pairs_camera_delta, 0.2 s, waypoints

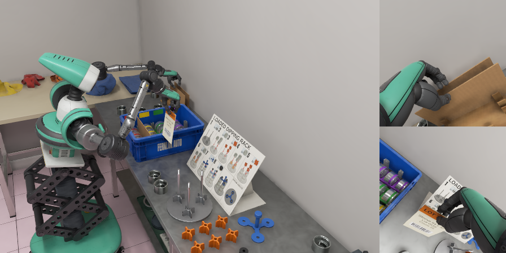R -87 -68 1633, 0 88 47, 89 -21 40, 0, tips 15 40 124, 24 51 126, 6 52 126, -10 43 56, -22 42 51. L -90 -276 2365, 30 76 58, -86 47 -17, 18, tips 15 -30 125, 23 -63 126, 6 -63 125, -10 -40 66, -22 -39 60. Base. Camera 1059, 1 -87 -49

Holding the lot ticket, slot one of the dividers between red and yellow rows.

R: position x=+0 y=+0 z=+0 thumb thumb_x=+2 thumb_y=+19 thumb_z=-7 index index_x=-3 index_y=-10 index_z=-4 middle middle_x=+0 middle_y=-8 middle_z=-4 ring ring_x=+0 ring_y=-1 ring_z=+0 little little_x=+1 little_y=+0 little_z=+1 | L: position x=+1 y=+2 z=+2 grip=+1 thumb thumb_x=+0 thumb_y=+0 thumb_z=+0 ring ring_x=+0 ring_y=+0 ring_z=+0 little little_x=+1 little_y=+0 little_z=-1 | base forward=+0 left=+0 turn_left=+0.0
